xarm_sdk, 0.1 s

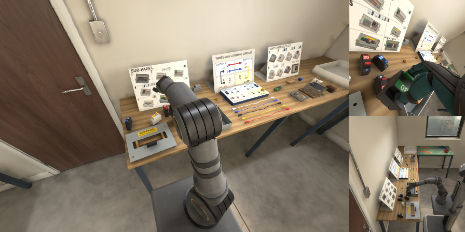R 523 -54 178, -3 6 -100, 49 -87 -6, 43, tips 12 11 104, 18 67 106, 3 67 105. Base. Camera 15 133 682, 64 -22 -74, -32 -95 0
arm.set_servo_cartesian([523.5, -53.6, 178.1, -176.4, -0.3, 29.5])
arm.set_gripper_position(452)
arm.move_thumb(12.2, 11.3, 104.5)
arm.move_index(17.6, 66.7, 105.5)
arm.move_middle(3.2, 66.9, 104.9)
base.move(0.0, 0.0, 0.0)

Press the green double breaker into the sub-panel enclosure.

arm.set_servo_cartesian([513.4, -73.4, 178.8, -175.1, 0.0, 3.5])
arm.set_gripper_position(295)
arm.move_thumb(13.2, 29.3, 101.5)
arm.move_index(17.3, 56.6, 104.4)
arm.move_middle(3.4, 59.6, 103.1)
